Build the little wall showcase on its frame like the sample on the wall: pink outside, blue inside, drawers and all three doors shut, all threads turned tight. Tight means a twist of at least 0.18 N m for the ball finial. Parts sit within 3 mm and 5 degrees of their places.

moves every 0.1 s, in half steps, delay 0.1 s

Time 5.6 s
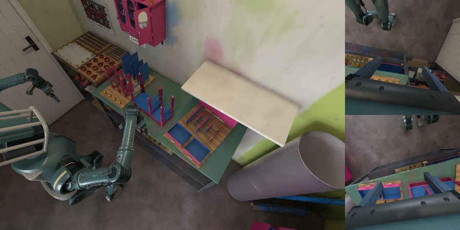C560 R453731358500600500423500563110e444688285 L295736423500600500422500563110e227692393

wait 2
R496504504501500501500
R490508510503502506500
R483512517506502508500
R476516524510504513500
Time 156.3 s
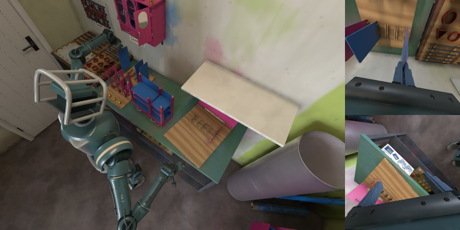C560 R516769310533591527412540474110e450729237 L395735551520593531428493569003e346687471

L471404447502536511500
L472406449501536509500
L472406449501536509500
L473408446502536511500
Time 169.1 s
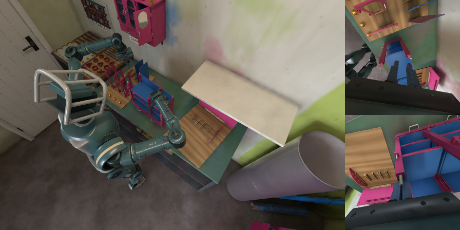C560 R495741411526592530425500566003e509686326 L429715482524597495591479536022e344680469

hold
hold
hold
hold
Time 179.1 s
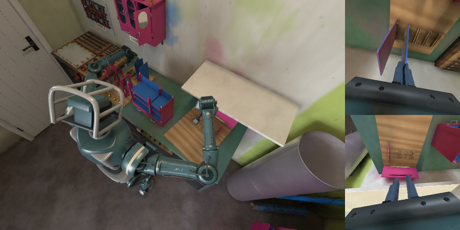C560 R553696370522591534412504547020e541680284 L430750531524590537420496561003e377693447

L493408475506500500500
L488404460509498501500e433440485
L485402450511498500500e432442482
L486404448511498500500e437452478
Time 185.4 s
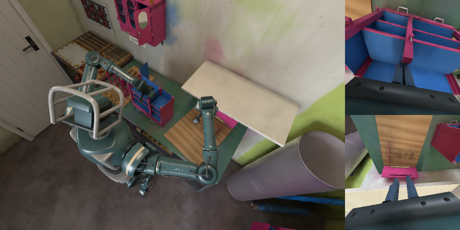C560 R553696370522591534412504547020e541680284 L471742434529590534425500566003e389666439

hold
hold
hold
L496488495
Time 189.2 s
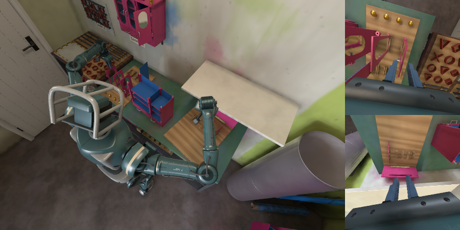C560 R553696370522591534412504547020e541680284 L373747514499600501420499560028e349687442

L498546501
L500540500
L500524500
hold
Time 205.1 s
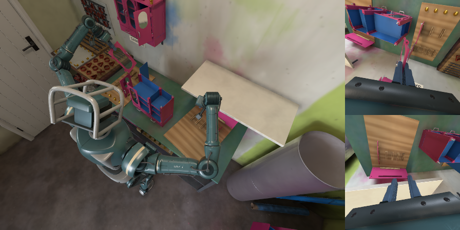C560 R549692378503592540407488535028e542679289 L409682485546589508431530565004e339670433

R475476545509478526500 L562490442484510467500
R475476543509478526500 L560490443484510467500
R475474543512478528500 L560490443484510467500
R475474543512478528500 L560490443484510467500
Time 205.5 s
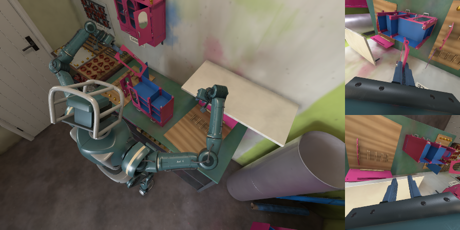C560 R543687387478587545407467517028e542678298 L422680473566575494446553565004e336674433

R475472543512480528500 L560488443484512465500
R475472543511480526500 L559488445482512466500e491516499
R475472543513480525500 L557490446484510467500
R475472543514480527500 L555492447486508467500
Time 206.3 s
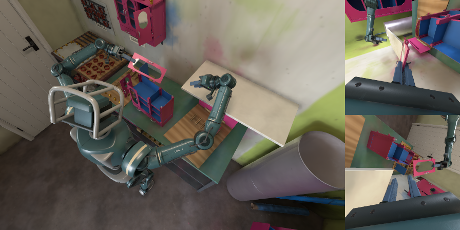C560 R532674407431557544430432479028e539679325 L449677449592527472491584553004e333685434

R477470542516482526500 L547518464491498463500e503542508
R476470540516482526500 L544522470492496465500e506556511
R474478535512486521500 L536522477493496468500e510562511
R472486529510490516500e480498534 L529520481495496474500e516568509
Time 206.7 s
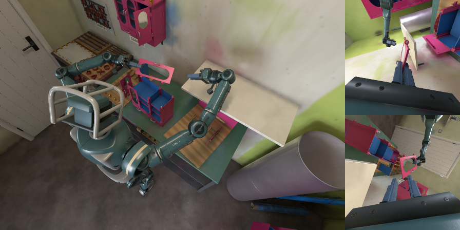C560 R527668415417539539447423463028e532679339 L458681442596501473512587548004e334696436

R471492527507492513500e483504525 L527518480496496476500e519574510
R471498521505496509500e495514517 L529518479494496472500e529586503
R470508517 L531520479494496470500e534600501
R478508510 L534522477493496468500e546616492
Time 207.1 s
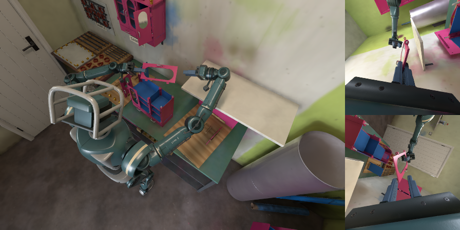C560 R520668420413532537454422459028e531681342 L464686438595482476528585545004e340714437

L534522475494494466500e560630479
L531522479493494468500e562628465
R500500500 L523518486494496477500e551600465
L512510492497498486500e533560474
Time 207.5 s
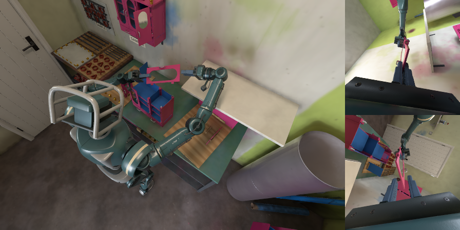C560 R519668420413532537453422459028e532682341 L470690433591462481542580543004e349734433

hold
L501500497499500498500
hold
L502498499499500498500
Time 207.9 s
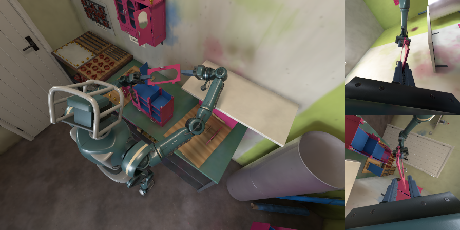C560 R519668420413532537453422459028e532682341 L471691433589459482545578543004e353741430

hold
hold
hold
R491508503501500502500
R479514507
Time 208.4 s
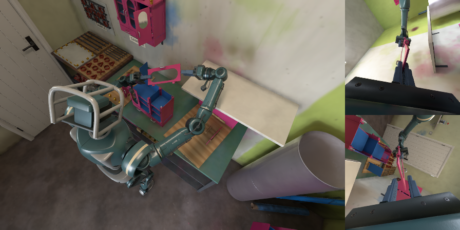C560 R519668420413532537453422459028e532683341 L472691433589458482545578543004e354742430

R470518511501502502500
R467514514
R470512513
R475508509
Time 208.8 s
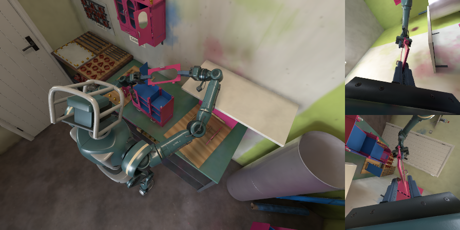C560 R512672423413531538454421459028e534687339 L472691433589458482545578543004e354742430

R487504505
R496500501
hold
R500500500500500500472
hold
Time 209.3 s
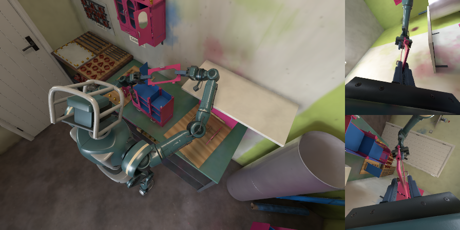C560 R510673424413531538454421459028e534688339 L472691433589458482545578543004e354742430

hold
hold
hold
hold
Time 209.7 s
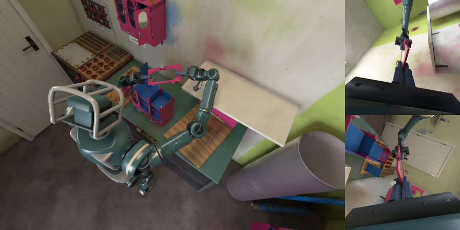C560 R510673424413531538454421459004e534688339 L472691433589459482545578543004e354742430

hold
hold
L499500498500500500519
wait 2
L500500500
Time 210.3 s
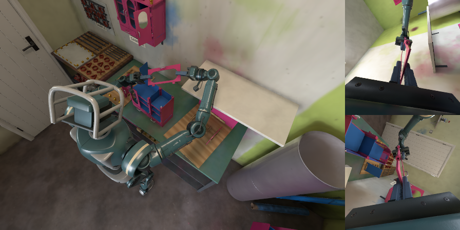C560 R510673424413531538454422459004e534688339 L471691433589459482545578543019e354741430

hold
hold
L488506502
L470514506e479518478
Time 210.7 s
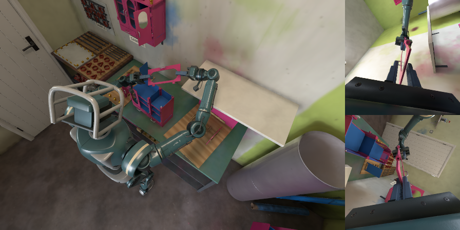C560 R510673424413531538454422459004e534688339 L471691433589459482545578543023e353742429

L447522512500498500500e460526463
L426530518498496505500e440524449
R489506500501496497500 L412530527496490512500e421508443
R474518499501492491500 L406522533494482519500e404484445
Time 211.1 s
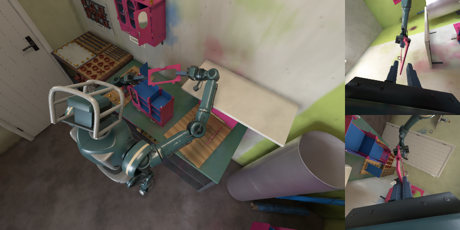C560 R509673424413532538453422458004e534688339 L456697437592462486540581543023e340746419

R456534496502488482500 L404520536492478524500e400466446
R441546495501484474500 L405522538492478526500e404456443
R432552494502482470500 L409530536492478526500e411448440
R428554494503480467500 L415540534494478525500e424450435
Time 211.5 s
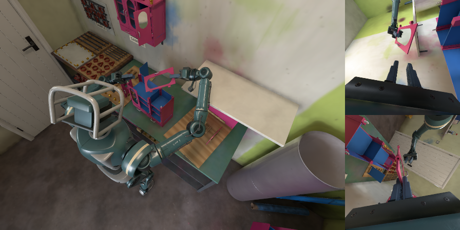C560 R500681423416545530446430453004e534688340 L438701444597477502520588543023e324740410

R428554494503480467500e491506516 L419552535497478527500
R428552496504480469500e488506519 L421562534499476528500
R427552496504480469500e485498522 L425570533499476526500
R429548497504480469500e482490521 L434572530495476523500
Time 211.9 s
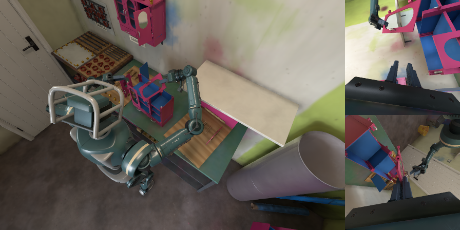C560 R484693422426564520438446443004e532689343 L420713451598497519495590543023e311731396

R429548497506480470500 L447564525496478518500
R429548497506480470500 L465550516496482512500
R432550499506480470500 L482532509496488508500
R432554499506480468500
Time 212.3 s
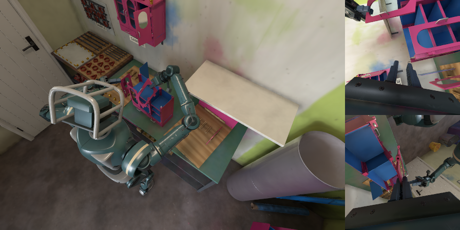C560 R469704422441580513437464431004e527687349 L410725455594509532478590537023e306729385

R434560498506480468500
R436564499508480469500e465488533
R440568498508482469500
R442572497506482470500
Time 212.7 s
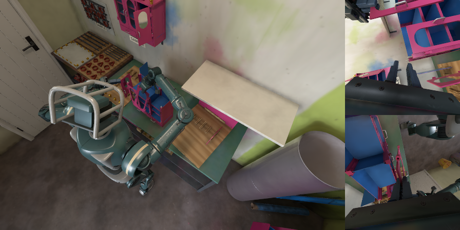C560 R454717422460591510441483421004e520685356 L410726456594510533477590537023e305728384

R448574502506482470500
R459572510507482472500
R479554520505486479500
R508530529
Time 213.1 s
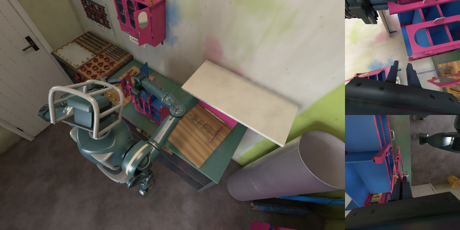C560 R444733423480597511450499413004e510685365 L410726456594510533477590537023e305728384

R519510525
R513502512
R503498503500500500500
hold
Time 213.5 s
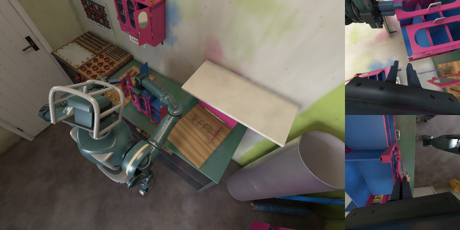C560 R447736427482598511452501413004e507687367 L410726456594510533477590537023e305728384

hold
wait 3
R498496501
hold
hold
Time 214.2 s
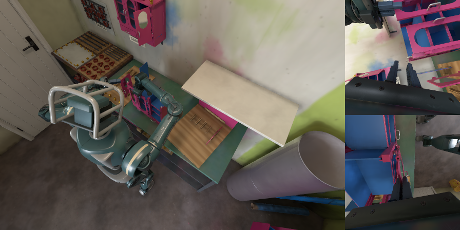C560 R447735428482598511452501413004e507687367 L410726456594510533477590537023e305728384

hold
R503502501
R508506504
R511506507e500494500
R509504507e498492501
R506502504e500498500
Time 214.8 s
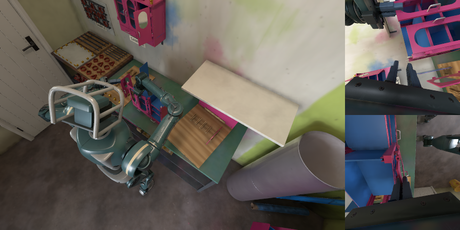C560 R448736428482598510452500413004e507686367 L410726456594510533477590537023e305728384

Re502504499
hold
hold
hold
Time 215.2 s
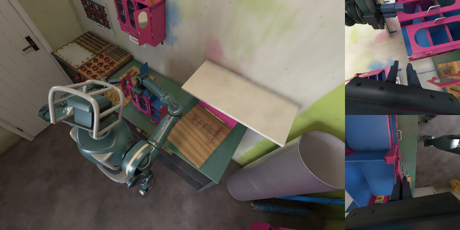C560 R449737429482598511452501413004e508686367 L410726456594510533477590537023e305728384

R500502500
R502504499
R502504499
R500504500
R500504500
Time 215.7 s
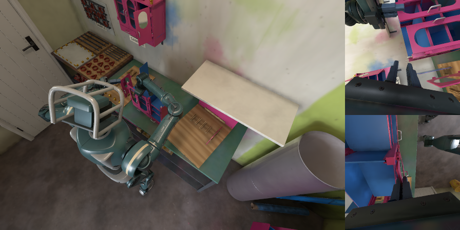C560 R449738429482598511452501413004e508687366 L410726456594510533477590537023e305728384

R500504500
R500506500
R499506498
R499508498
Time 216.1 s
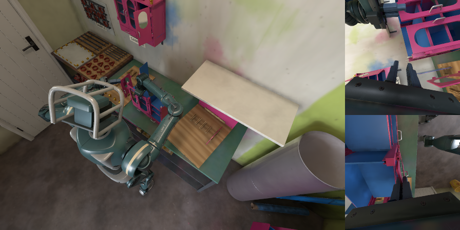C560 R449739429482598511452501413004e508688367 L410726456594510533477590537023e305728384

R500510500
hold
R500500500501500497500
hold
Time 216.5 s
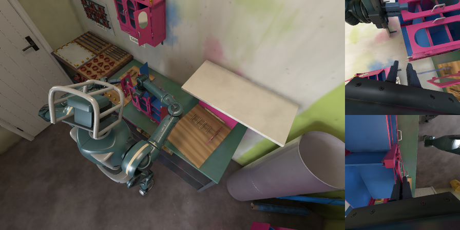C560 R449741429482598511452501413004e508689367 L410726456594510533477590537023e305728384

hold
R502500499500500500500
hold
R500502500500502500500
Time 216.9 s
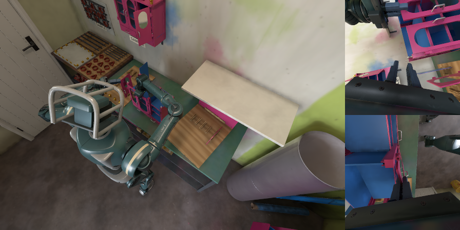C560 R449741429483598511451501413004e508688367 L410726456594510533477590537023e305728384

R501506502500504500500
R501508504500508500500
R504506505500514500500
R506502506500520500500
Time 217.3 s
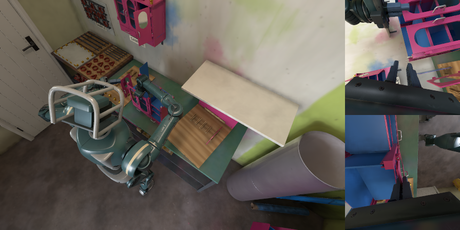C560 R449742429483598512447501415004e508689367 L410726456594510533477590537023e305728384

R507500508500520500500
R505500507500518500500
R504500505500514500500
R503500503500510500500
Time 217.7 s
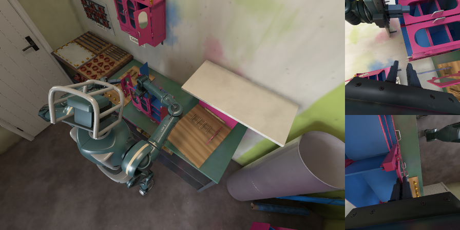C560 R450742431485598514436501423004e508689367 L410726456594510533477590537023e305728384

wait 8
R500502500
hold
hold
R500502500500500500516 L509506520508502504507
R502498499 L520514544515502507500
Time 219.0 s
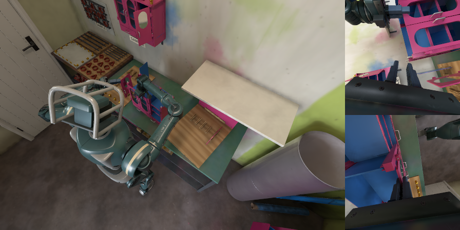C560 R451742431485598515434501425005e508689367 L410726456594510533477590538023e306728386

R503478497 L531520565521504512500
R510454492e507472491 L537526580527504516500
R529438481e524462477 L539528588529504522500
R548436468501500497500 L539528586524504526500
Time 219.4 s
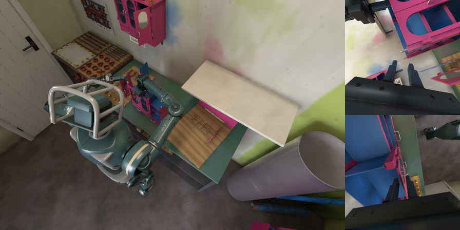C560 R452738430485598515434501425020e509686366 L416730468594513532471581551030e310728399

R558456465 L531524570516502526500
R559480464501500496500 L520520552509500525500
R558492465501500496500 L513520544506500523500
R563490461502500495500 L512518540502500525500
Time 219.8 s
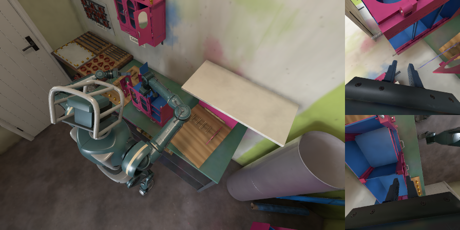C560 R463728423487598516434503425020e518681357 L423735483591526532459567561030e316718416

R570488458503502497500e550492442 L511518537499498528500
R579488453503502497500e548488437 L510518535498498530500
R586488449501502496500 L511520537497498533500
R591486447502500493500 L511520538496496535500
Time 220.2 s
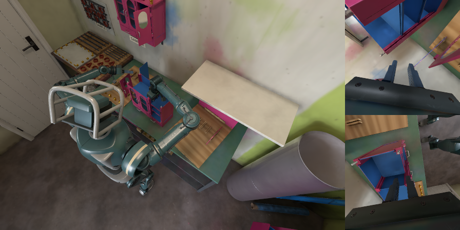C560 R478726414490598518433507426020e529680345 L425739491584543533446558562030e322714424

R593486446502500493500 L514516540498496537500
R593486444502502495500 L516510539498498537500
R593486444502502495500e531504415 L518508538500498536500
R595486443502502495500e524500413 L518506538501498538500
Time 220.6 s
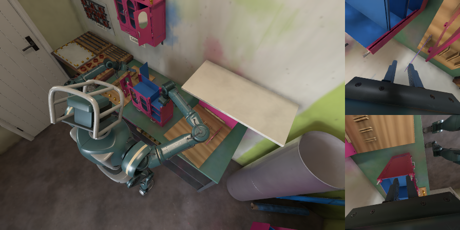C560 R497723402494598520433511427020e538681327 L429743500569565532432543560030e335719432

R593486444501500496500 L520502540503498537500
R593486444502500493500 L520498540504500537500
R595486445502502493500 L522498539504500537500
R595486443502502495500 L522496539504500537500
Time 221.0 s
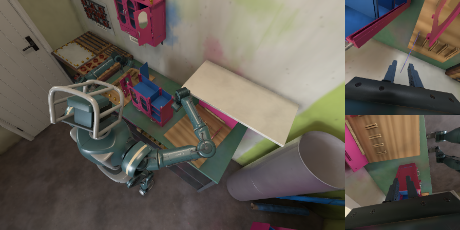C560 R518720390498598522433515427020e543682309 L433743508549580534423521560030e352719441

R593486444502502495500 L525496540504500535500
R593486444502502493500e497506437 L521502537504500530500
R591486447502502493500e494504441 L516518528502500518500
R581488452 L510526518501500508500
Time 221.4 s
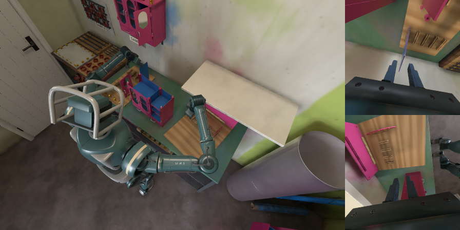C560 R538717378503597524433519429020e543685293 L438743517527589537420499560030e371713446

R559490464501500497500
R539494478501500497500 L501504504
R518498490
hold
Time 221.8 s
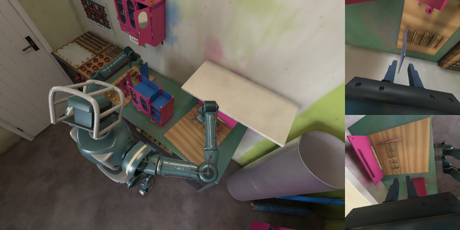C560 R552715370505597525433522429020e542687286 L439746519524590537420496560030e375713446

hold
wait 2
R498500501
hold
hold
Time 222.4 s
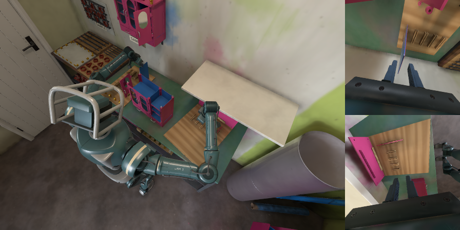C560 R552715369505597525433522429020e542687285 L439746519524590537420496560030e375713446

hold
L508520504
L514538510
L514546514
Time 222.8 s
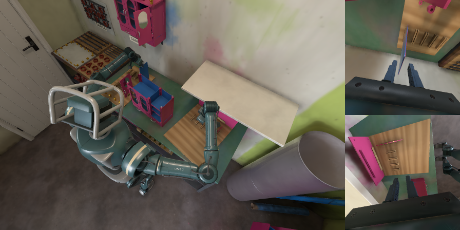C560 R552714369505597525433522429020e542687285 L440749520524590537420496560030e375713446

L510538516
L505522509501500497500
L503508503
hold
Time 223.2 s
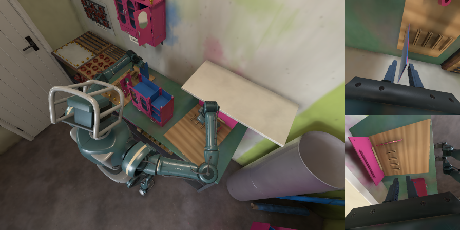C560 R552715369505597525433522429020e542687285 L442756522525590537420497560030e379716445

L500500500500500500470
hold
hold
hold
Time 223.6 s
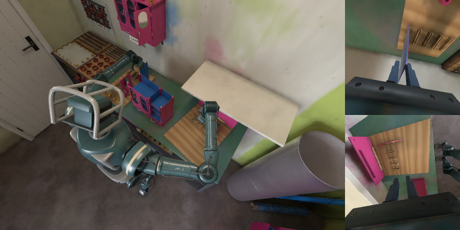C560 R552715369505597525433522429020e542687285 L442756522525590537420497560009e379716445

hold
hold
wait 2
L500478500
L499454498
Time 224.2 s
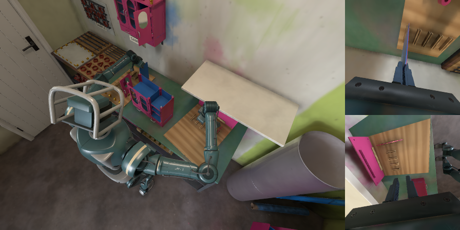C560 R552715369505597525433522429020e542687285 L442756522525589537420497560003e379716445

L499432490501502497500
L494426477503502497500
L486418460506502494500
L480416450507502491500e432488499
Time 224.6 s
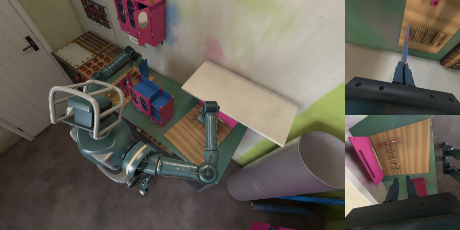C560 R552715369505597525433522429020e542687285 L441743520526589538421497561003e376712446

L479418442507502491500e434482498
L481418441506502494500e448480497
L481416441505504496500
L481416441
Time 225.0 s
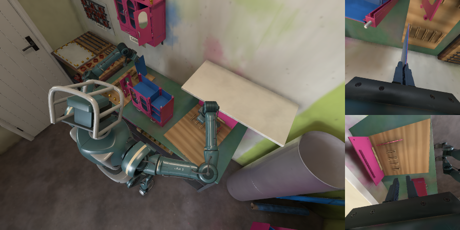C560 R552715369505597525433522429020e542687285 L437726508531585542421498562003e363709446

L481416439501504502500
L481414441501504504500
L483416440501504504500
L485416440499502504500
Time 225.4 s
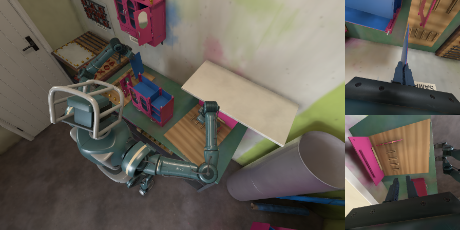C560 R552715369505597525433522429020e542687285 L433705494531585542423496564003e359702446

Re500502500 L487416439497502503500e501444502
L491414438495504504500e492428496
L491414438492502503500e493418492
L496420440490500501500e500422489
